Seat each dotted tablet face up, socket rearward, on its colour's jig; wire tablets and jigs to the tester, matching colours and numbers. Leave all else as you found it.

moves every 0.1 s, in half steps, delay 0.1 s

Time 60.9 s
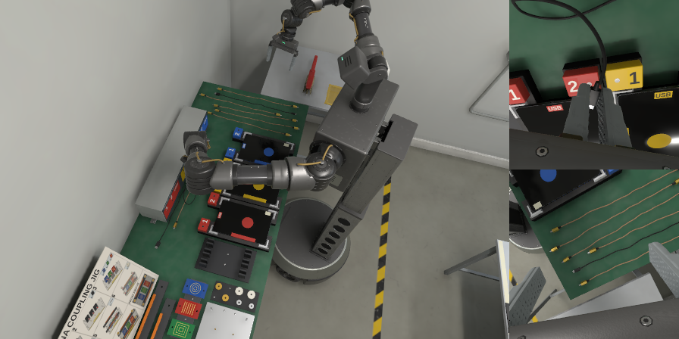C559 R543775563483594470413500549110e616699594 L466833435512599492558500581011e470734390

hold
hold
hold
hold
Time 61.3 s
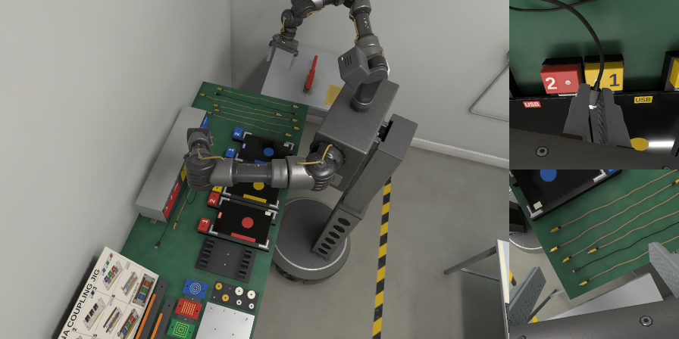C559 R543774563483594470413500549110e616699594 L468834439513599493553499585011e470736392

hold
L501498502
hold
hold
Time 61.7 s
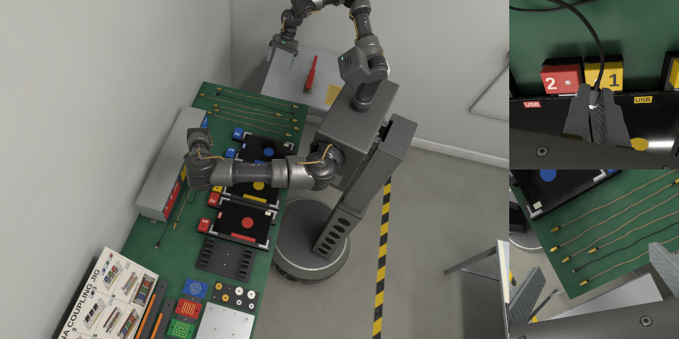C559 R543775563483594470413500549110e616699594 L468834439512599493553499585011e470736392

L500500500
hold
hold
hold
